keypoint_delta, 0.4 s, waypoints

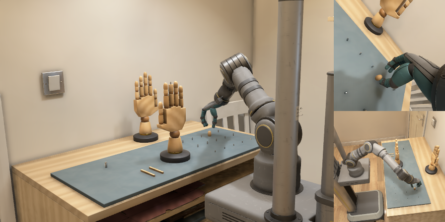R 170 411 1597, 0 100 1, -72 -1 69, 28, tips 13 19 105, 20 59 105, 5 60 105. Base. Camera 474, -1 21 98, 100 3 0

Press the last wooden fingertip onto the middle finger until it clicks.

R500516500496499503503499497t500505500i500497500m500497500 B500500500
